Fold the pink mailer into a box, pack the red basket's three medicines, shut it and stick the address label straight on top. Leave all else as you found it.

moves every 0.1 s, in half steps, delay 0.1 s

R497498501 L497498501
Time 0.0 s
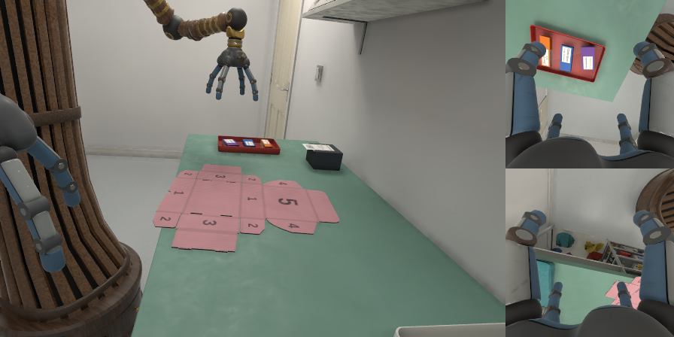C521 R425555332500600500539500592195t500390679i609500679m500609679r391500679e332490381 L483538575500600500461500408195t500610679i610500679m500390679r390500679e405477645

R497492501 L497492501
R498478499e505478498 L497478501e505482498
R498462499e505460498 L498464499e505464498
R497454501e505454498 L497456501e505456498
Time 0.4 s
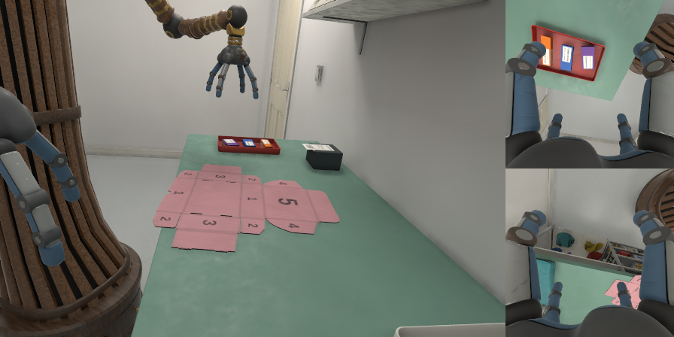C521 R425552332500600500539500592195t500390679i609500679m500609679r391500679e332489381 L483535575500600500461500408195t500610679i610500679m500390679r390500679e405476645

R497458503e505458498 L497456501e505460498
R497466501e504460500 L497464501e504464495
R498480499e506472500 L498482499e504476495
Re506488500
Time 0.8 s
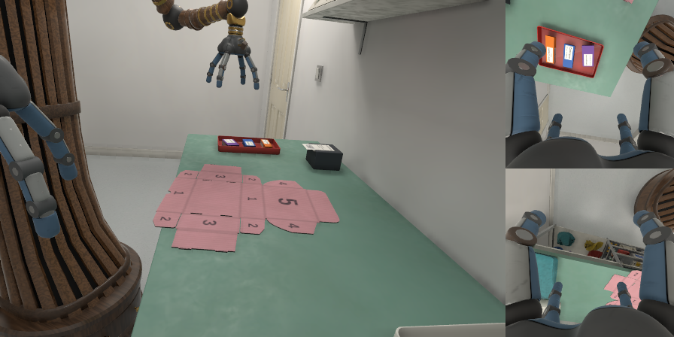C521 R424543332500600500539500592195t500390679i609500679m500609679r391500679e332479381 L482526575500600500461500408195t500610679i610500679m500390679r390500679e405466645

hold
hold
L497496501
hold
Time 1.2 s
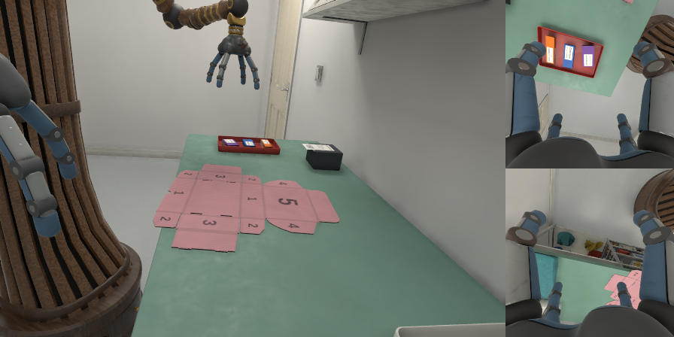C521 R425544332500600500539500592195t500390679i609500679m500609679r391500679e332478381 L483526575500600500461500408195t500610679i610500679m500390679r390500679e405465645

B501497503
B502490509
B505480517
B507471524
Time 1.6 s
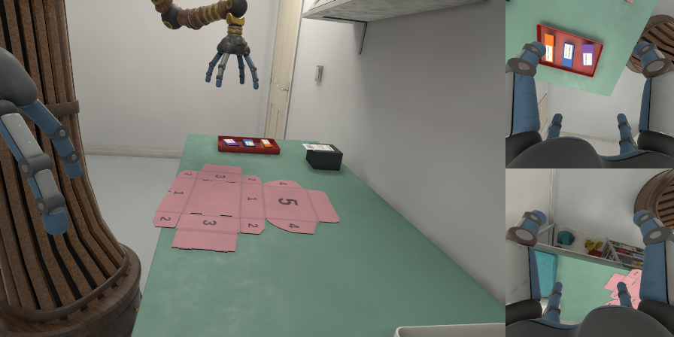C521 R428543332500600500537500593195t500390679i609500679m500609679r391500679e333478379 L481527576500600500463500407195t500610679i610500679m500390679r390500679e403465644

B509464531
B511457537
B514451542
B515446547
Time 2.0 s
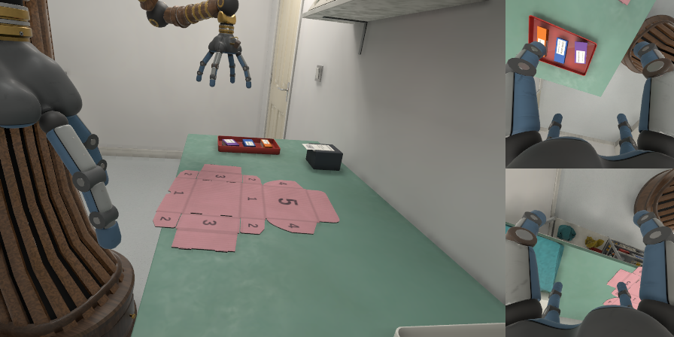C521 R444543326500600500527500596195t500390679i609500679m500609679r391500679e345478365 L472526573500600500472500404195t500610679i610500679m500390679r390500679e390465635

B516443550
B516441552
B517441552
B517441551
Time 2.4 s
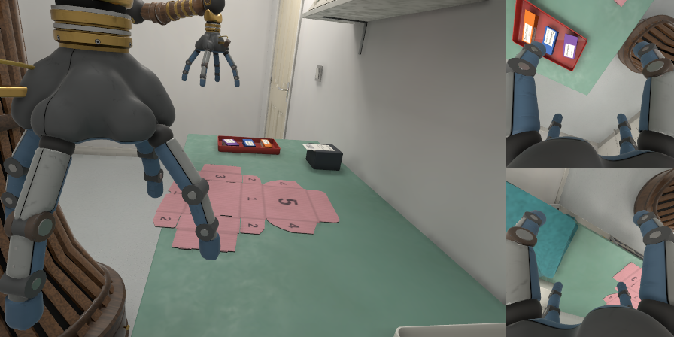C521 R471543321500600500512500599195t500390679i609500679m500609679r391500679e365478344 L459526570500600500488500401195t500610679i610500679m500390679r390500679e368465618

B516443549
B514447547
B513452543
L496500505 B511458537
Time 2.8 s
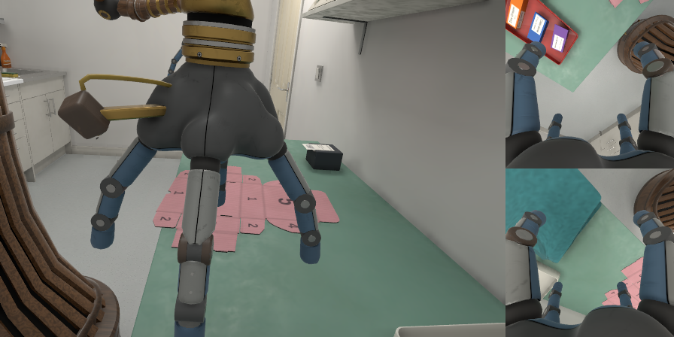C521 R497544319500600500497500600195t500390679i609500679m500609679r391500679e390478327 L448526563500600500503500400195t500610679i610500679m500390679r390500679e350465597

B509465531
B507473524
B505481516
B502490508
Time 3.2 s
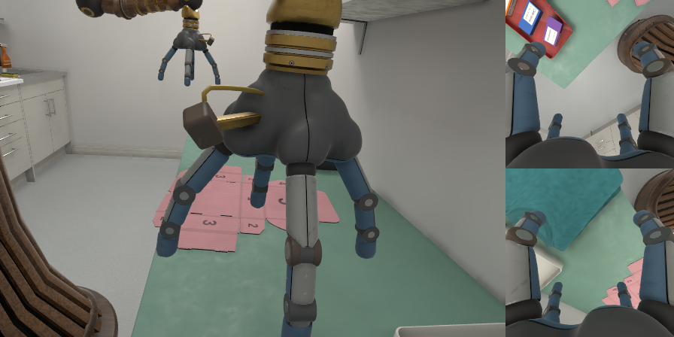C521 R512544320500600500488500599195t500390679i609500679m500609679r391500679e406478318 L441526559500600500512500401195t500610679i610500679m500390679r390500679e340465583

hold
hold
hold
hold
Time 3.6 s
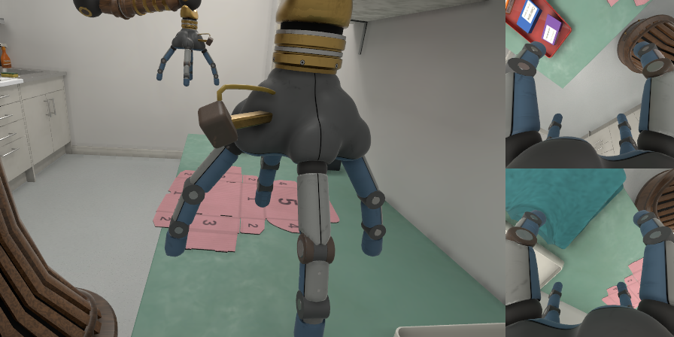C521 R513543321500600500487500599195t500390679i609500679m500609679r391500679e408478316 L440526560500600500513500401195t500610679i610500679m500390679r390500679e338465581

hold
hold
hold
hold
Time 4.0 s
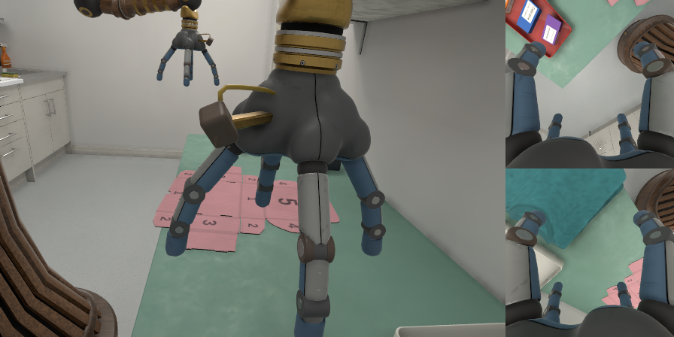C521 R513544321500600500487500599195t500390679i609500679m500609679r391500679e408478316 L441526559500600500513500401195t500610679i610500679m500390679r390500679e338465581

hold
hold
hold
L498502499
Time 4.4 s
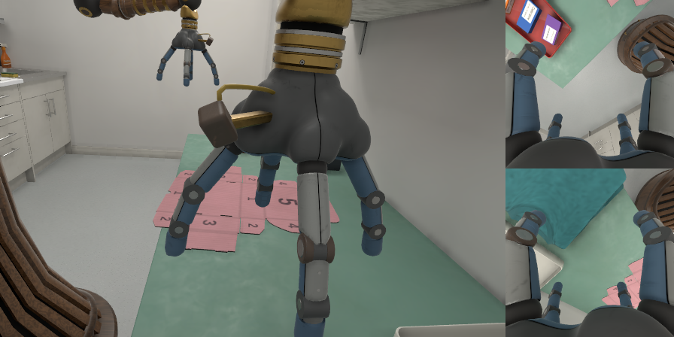C521 R513543321500600500487500599195t500390679i609500679m500609679r391500679e408478316 L440526559500600500513500401195t500610679i610500679m500390679r390500679e338465581

L497504497498502499500
L493508495
L491512494496504499500
L490516492494506500500e496516488
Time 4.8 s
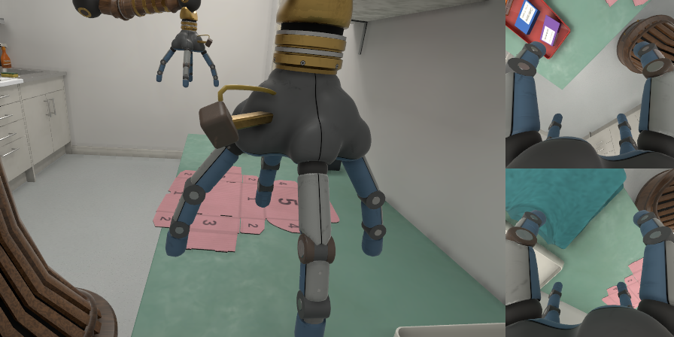C521 R513543321500600500487500599195t500390679i609500679m500609679r391500679e408478316 L440528559500600499511499401195t500610679i610500679m500390679r390500679e338466580

L490518492494506500500e494520483
L491522490494506498500e492520482
L490526487493506497500e488520482
L489530485491508496500e487522478
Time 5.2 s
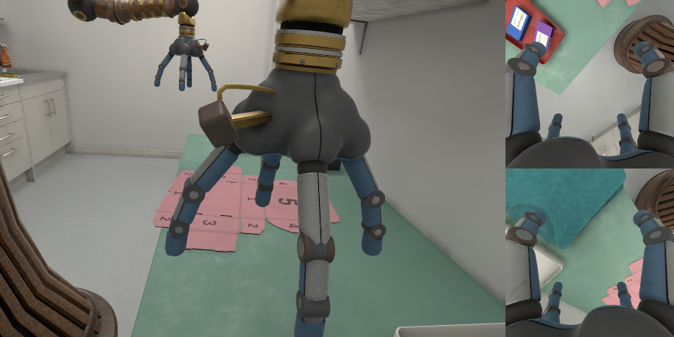C521 R513543321500600500487500599195t500390679i609500679m500609679r391500679e408478316 L438533557501600494506494400195t500610679i610500679m500390679r390500679e335470577

L488532482491510496500e486524475
L488532480491510496500e485528473
L489534478490510494500e485530468
L491536475488512493500e484530465
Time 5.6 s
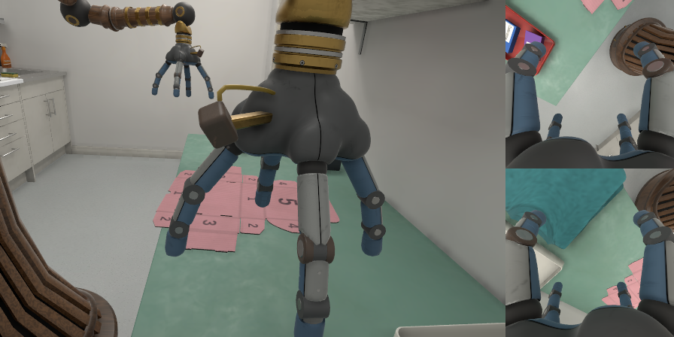C521 R513543321500600500487500599195t500390679i609500679m500609679r391500679e408478316 L437540552503599486499486401195t500610679i610500679m500390679r390500679e331475571

L492538471488512491500e485532462
L494538467488512491500e485534457
L496538466487514489500e486534454
L501538464488514487500e488534450
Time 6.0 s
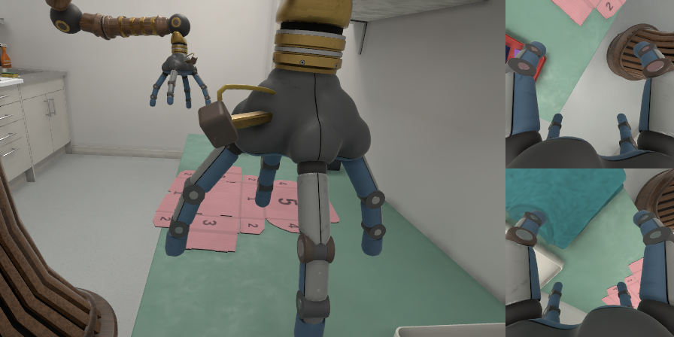C521 R513543321500600500487500599195t500390679i609500679m500609679r391500679e408478316 L436549545508597476487477404195t500610679i610500679m500390679r390500679e326482563

L505538461489514485500e490536449
L508536458490514483500e492536445
L513532456488516480500e496536440
L520530454489516478500e499534437
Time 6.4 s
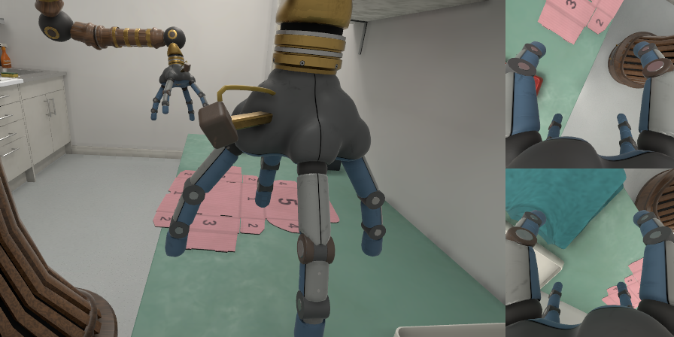C521 R513543321500600500487500599195t500390679i609500679m500609679r391500679e408478316 L438557536517593466473471408195t500610679i610500679m500390679r390500679e322490551

L525528454492514477500e504534437
L529524454493516476500e507532434
L536520452494516472500e512532432
L543514451497516471500e517530429
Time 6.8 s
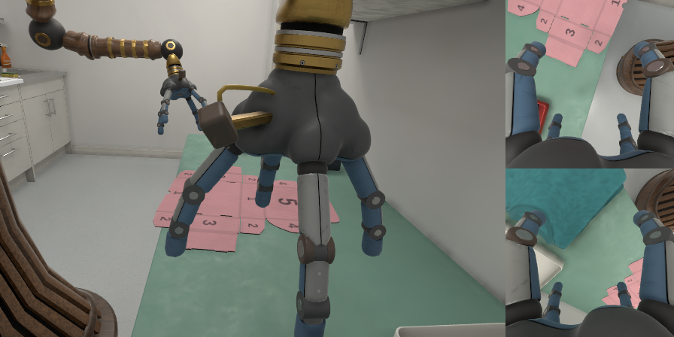C521 R513543321500600500487500599195t500390679i609500679m500609679r391500679e409478316 L445563525528586457456472415195t500610679i610500679m500390679r390500679e322497537

L545512451499518470500e524528430
L550508451500518468500e527524431
L553504452502518468500e532522435
L554500455504520467500e535518439
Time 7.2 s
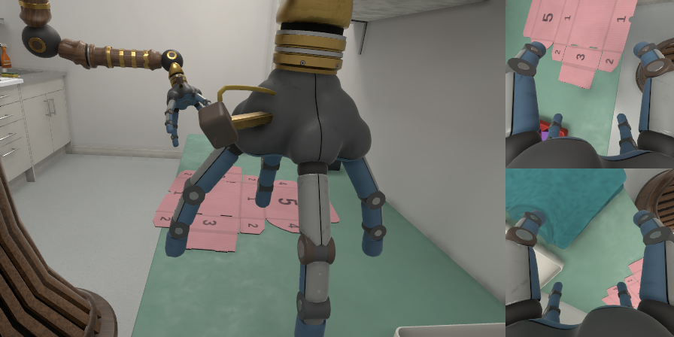C521 R513543321500600500487500599195t500390679i609500679m500609679r391500679e409478316 L457565514542577451439484422195t500610679i610500679m500390679r390500679e326503521

L554496457507522466500e538516442
L554492457509522467500e540512447
L554492457511522468500e543510452
L555490459513524467500e546508456
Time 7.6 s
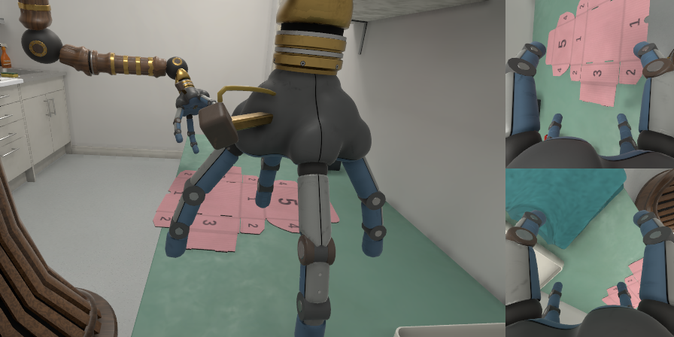C521 R513544321500600500487500599195t500390679i609500679m500609679r391500679e408478316 L470564503551568447425506434195t500610679i610500679m500390679r390500679e334507509

L553488459515524467500e547506458
L551486458517526468500e549502463
L550486460519528469500e551500469
L549488459523530470500
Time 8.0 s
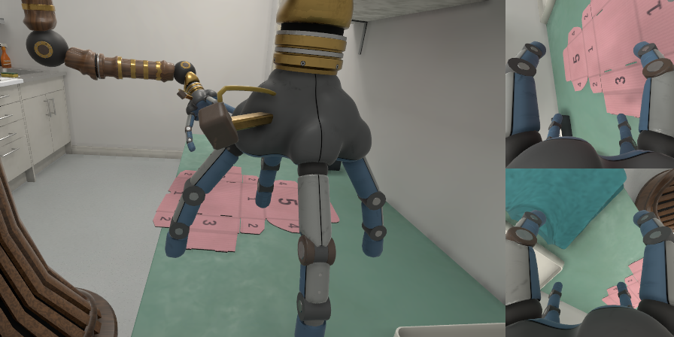C521 R513544321500600500487500599195t500390679i609500679m500609679r391500679e408478316 L483562494557561444418533453195t500610679i610500679m500390679r390500679e343508501

L546488460524532471500
L543490457526534472500
L539490457528536472500e550496481
L535492460532538474500
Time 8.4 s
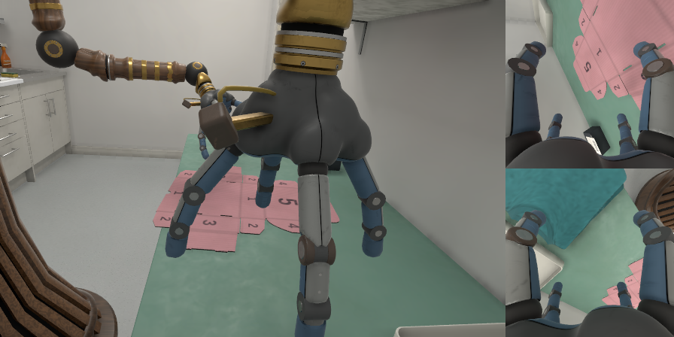C521 R513544321500600500487500599195t500390679i609500679m500609679r391500679e408478316 L494560484555559441420558483195t500610679i610500679m500390679r390500679e354507495

L534492462534542473500
L533492461533542477500
L526496467535542477500e552488493
L524496473535544477500e550488498
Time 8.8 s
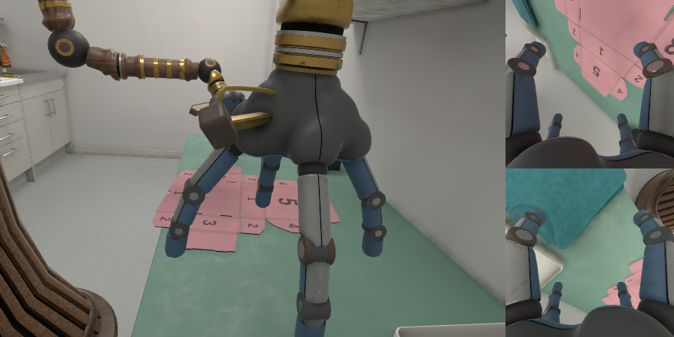C521 R513544321500600500487500599195t500390679i609500679m500609679r391500679e408478316 L501559475548564440435572524195t500610679i610500679m500390679r390500679e365506491

L521496480534544479500e552486499
L520496482532542480500e550486498
L520496488531542482500e549484500
L517496496533542483500e549484502
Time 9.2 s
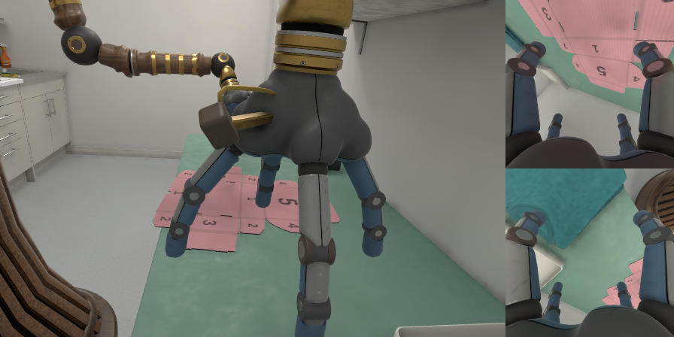C521 R513544321500600500487500599195t500390679i609500679m500609679r391500679e408478316 L506559470539572443461569561195t500610679i610500679m500390679r390500679e374503491

L517492500532542485500e546484503
L517492505529540486500e547484506
L517494511527540485500e543482506
L514492514527538487500e540482507
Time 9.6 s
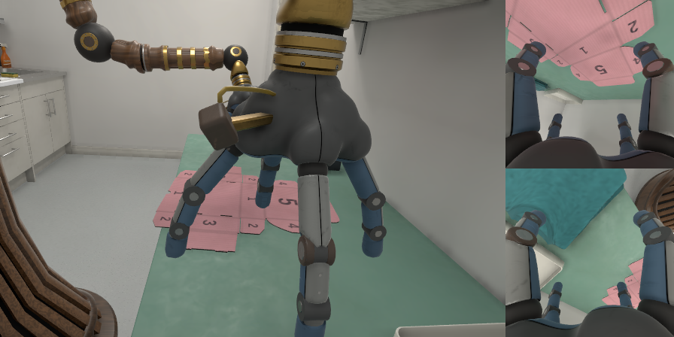C521 R513544321500600500487500599195t500390679i609500679m500609679r391500679e408478316 L511558471531581450494554584195t500610679i610500679m500390679r390500679e384500492

L512492518526536489500e539482509
L513492522525534491500e539482511
L513492522525534491500
L510492523524532493500
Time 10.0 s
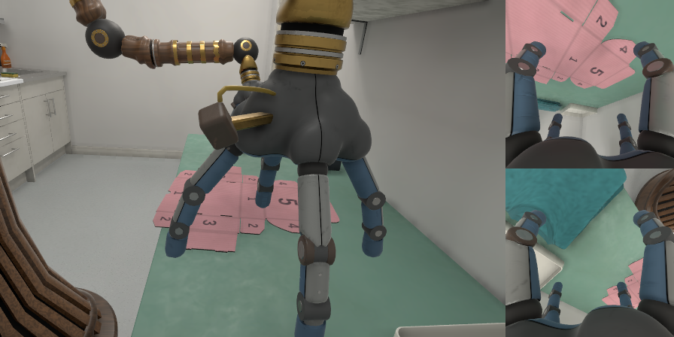C521 R513544321500600500487500599195t500390679i609500679m500609679r391500679e408478316 L514557475525588459523535591195t500610679i610500679m500390679r390500679e391497495

L509490525522530494500
L509492527519528495500
L509492527519526497500
L507492526519524497500
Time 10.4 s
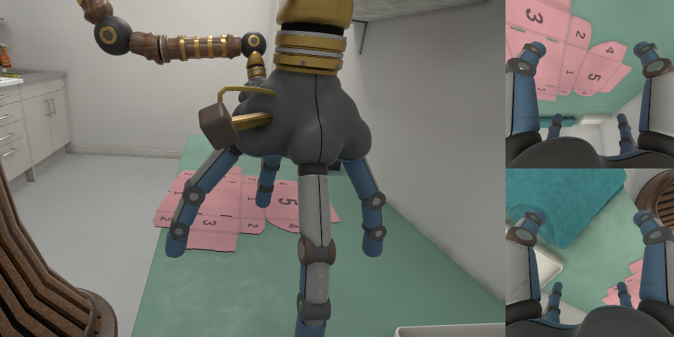C521 R513544321500600500487500599195t500390679i609500679m500609679r391500679e408478316 L517556481521593469546519587195t500610679i610500679m500390679r390500679e396494496

L505492526516522498500e524486516
L503492525515520500500e523486518
L503492525513516499500e522486511
L505492521512514498500
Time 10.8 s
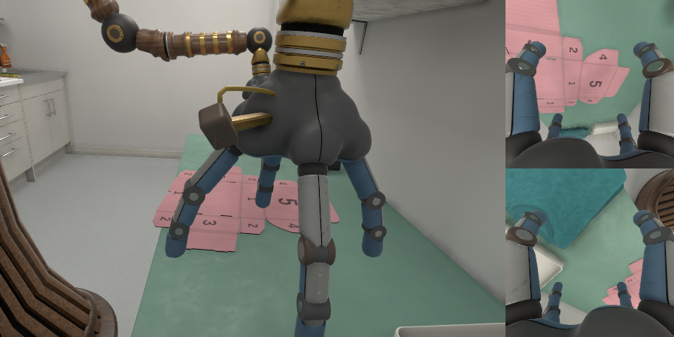C521 R513544321500600500487500599195t500390679i609500679m500609679r391500679e408479316 L518555486518596478560507579195t500610679i610500679m500390679r390500679e400492499

L503492519509514499500
L500494515509512499500
L499496514506508500500
L497496512504506500500
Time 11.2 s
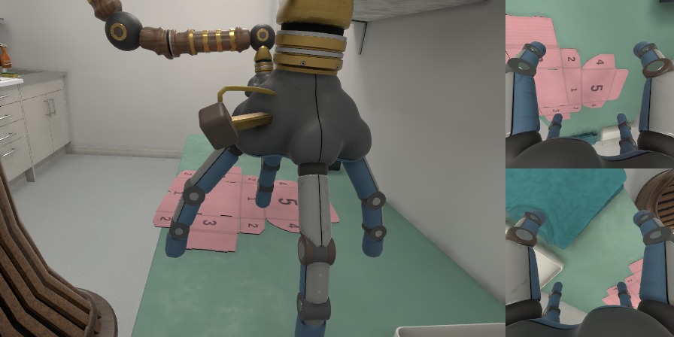C521 R513544321500600500487500599195t500390679i609500679m500609679r391500679e408478316 L519554490516597483568501573195t500610679i610500679m500390679r390500679e402490501

L499496508503504499500
hold
hold
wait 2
L497498503
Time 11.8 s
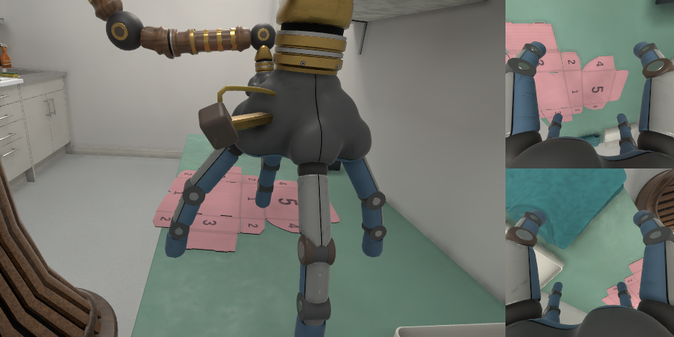C521 R513544321500600500487500599195t500390679i609500679m500609679r391500679e408478316 L519553491516597484570500572195t500610679i610500679m500390679r390500679e403490501

L495498502
L495498502
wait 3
R500498504
R504496510501502498500
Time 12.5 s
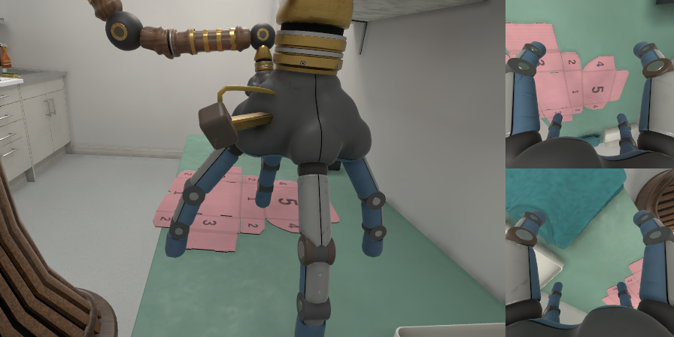C521 R513544321500600500487500599195t500390679i609500679m500609679r391500679e408478316 L519553492516597484570500572195t500610679i610500679m500390679r390500679e402490501

R508496518501504498500
R511496526501506496500
R515496532501506496500e516504524
R519496540502508494500e520506530
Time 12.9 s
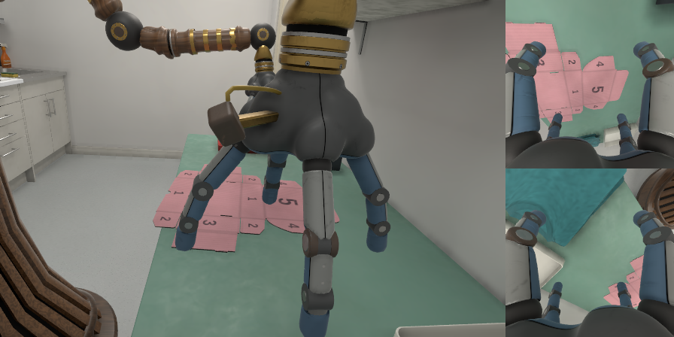C521 R515543324501600501490499600195t500390679i609500679m500609679r391500679e409478318 L519553492516597484570500572195t500610679i610500679m500390679r390500679e402490501

R522496547502510494500e520506530
R524496553502510494500e522506532
R524498559505512493500e522506537
R524498563505514493500e521508540
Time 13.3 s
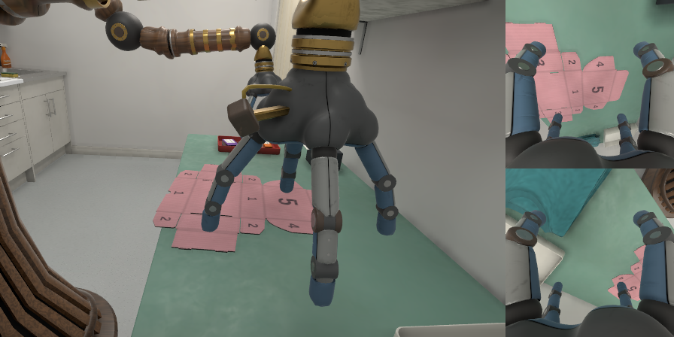C521 R521543334505600503497497600195t500390679i609500679m500609679r391500679e413481324 L519553492516597484569500572195t500610679i610500679m500390679r390500679e402490501

R525500568505514493500e521510545
R523500572505516493500e520510547
R520502575507518494500e517510550
R517506576509518495500e514510551
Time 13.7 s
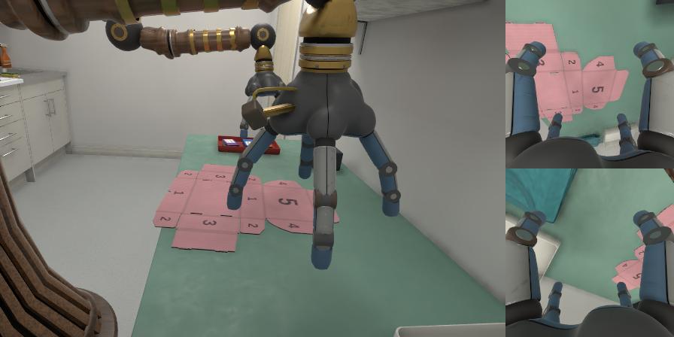C521 R527544349510599506509493599195t500390679i609500679m500609679r391500679e416483334 L519553492516597484570500572195t500610679i610500679m500390679r390500679e402490501

R515508577507518494500e512510552
R509510579506518496500e509512553
R506512578508520497500e507512552
R502514576508520497500e505512552
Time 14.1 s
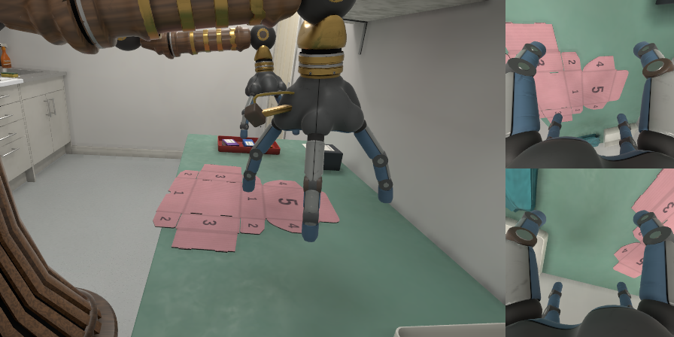C521 R531546366514599510523487596195t500390679i609500679m500609679r391500679e417487346 L519553492516597484570500572195t500610679i610500679m500390679r390500679e402490501

R498516575507520498500e503510551
R493520572508520501500e500510549
R490520569506520500500e497510546
R486522563506518500500e493510545
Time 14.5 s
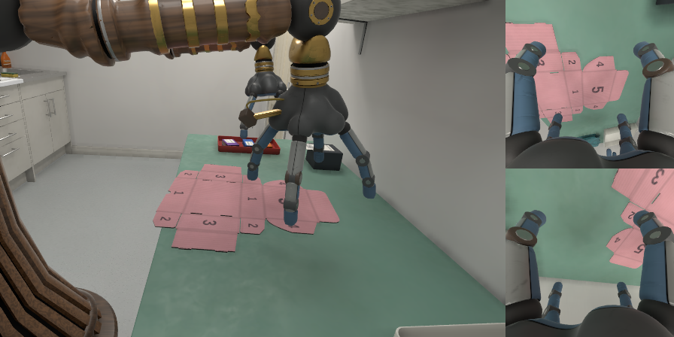C521 R531550382516598514538481590195t500390679i609500679m500609679r391500679e417490357 L519553492516597484570500572195t500610679i610500679m500390679r390500679e402490501

R485522559506518500500e494508543
R480526555506518502500e493508538
R480524550504516501500e492506536 L497498501
R480524544504516501500e492506531
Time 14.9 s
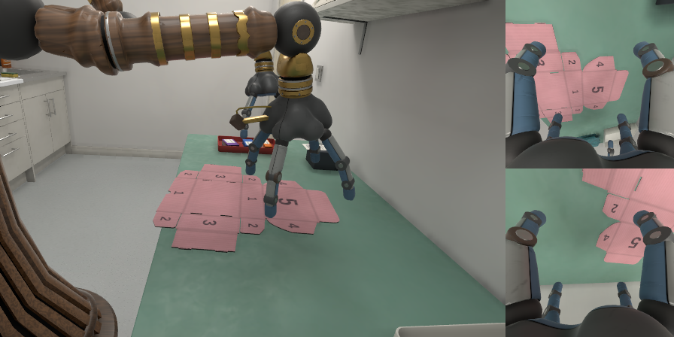C521 R528556396517597516551478583195t500390679i609500679m500609679r391500679e413493366 L519553492516597484570500572195t500610679i610500679m500390679r390500679e402490501

R480522539503514503500e493506527
R480520533503512503500e494504526
R480520529503512503500e493504523
R481518525502510501500e493502519
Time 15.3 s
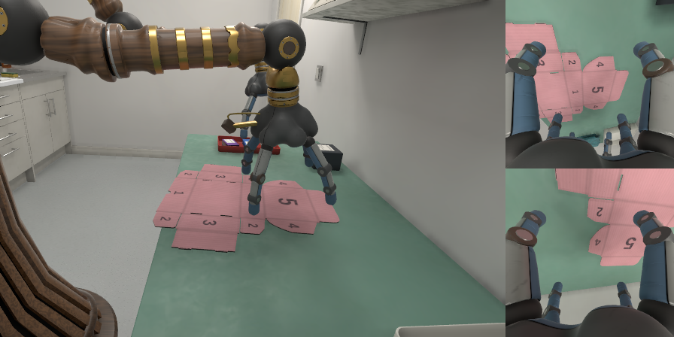C521 R524561405516597516561477576195t500390679i609500679m500609679r391500679e410495373 L519553492516597484570500572195t500610679i610500679m500390679r390500679e402490501

R484514519502508501500e497502514
R485510516501508503500e500500511
R487508510e503500510
R493504508500502500500
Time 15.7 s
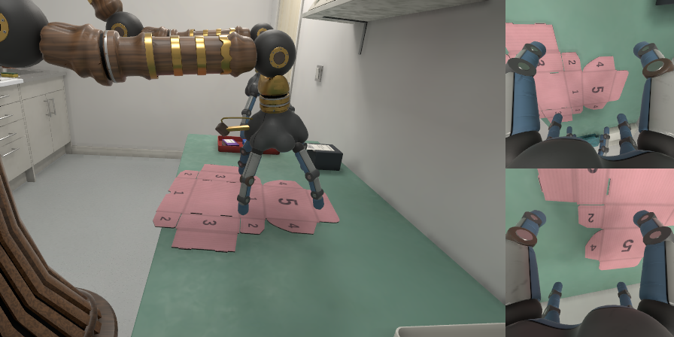C521 R521565410516597516567477571195t500390679i609500679m500609679r391500679e407497376 L519553492516597484570500572195t500610679i610500679m500390679r390500679e402490501

R497502503500502500500
hold
hold
hold
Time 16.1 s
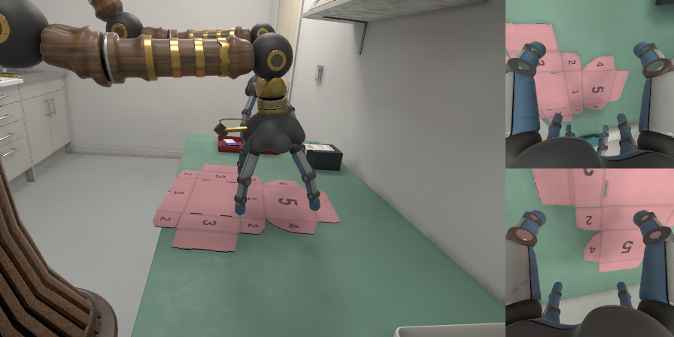C521 R520566410515597516568478570195t500390679i609500679m500609679r391500679e407497377 L519553492516597484570500572195t500610679i610500679m500390679r390500679e403490501

hold
R496496500
hold
R496496500
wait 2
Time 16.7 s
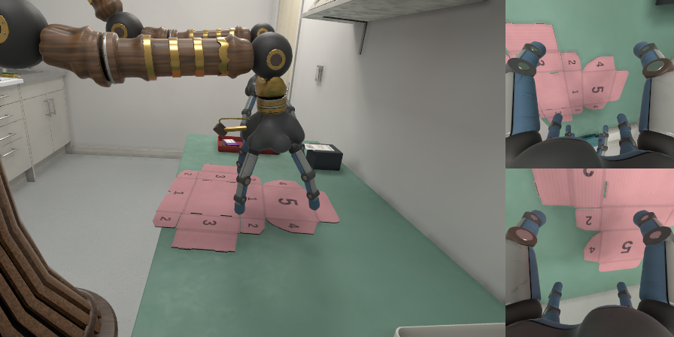C521 R520566411515597516568478570195t500390679i609500679m500609679r391500679e406497377 L519553492516597484570500572195t500610679i610500679m500390679r390500679e402490501

R498502499t500501500i499500500m500499500r501500500 L498510499t500499500i499500500m500501500r501500500
R498504499t500507500i494500500m500494500r506500500 L497524501t500493500i493500500m500507500r507500500
R498506499t500512500i488500500m500488500r512500500 L497530501t500488500i488500500m500512500r512500500
R497508501t500511500i489500500m500489500r511500500 L497530501t500489500i488500500m500511500r512500500
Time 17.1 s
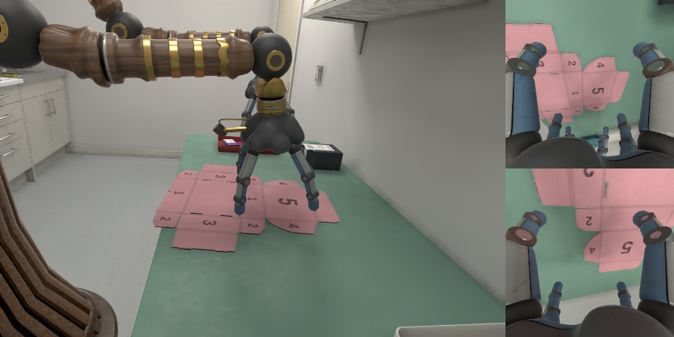C521 R520566410515597516568478570195t500391679i609500679m500609679r391500679e406497377 L519555492516597484570500572195t500609679i609500679m500391679r391500679e403490501

R497512501t500508500i489500500m500489500r511500500 L497530501t500492500i489500500m500511500r511500500
R496516499t500505500i489500500m500489500r511500500 L498530499t500495500i489500500m500511500r511500500
R496518499t500505500i496500500m500496500r504500500 L498532499502502501500t500495500i496500500m500504500r504500500
R498520499t500506500i496500500m500496500r504500500 L497534501t500494500i496500500m500504500r504500500
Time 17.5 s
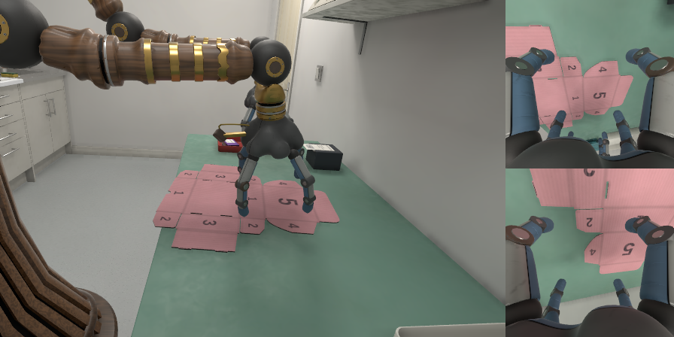C521 R520569411515598516568478570168t500405679i593500679m500593679r407500679e406497377 L519563492516597484570501572168t500595679i593500679m500407679r408500679e403490501

R497522501t500499500i495500500m500495500r505500500 L497534501501500498500t500501500i495500500m500505500r505500500
R497524501t500510501i476500500m500476500r524500500 L497534501t500490501i476500500m500524500r524500500
R497524501t500501500i499500500m500499500r501500500 L496534500t500499500i499500500m500501500r501500500
R496524499t500507500i494500500m500494500r506500500 L496536500t500493500i495500500m500506500r505500500
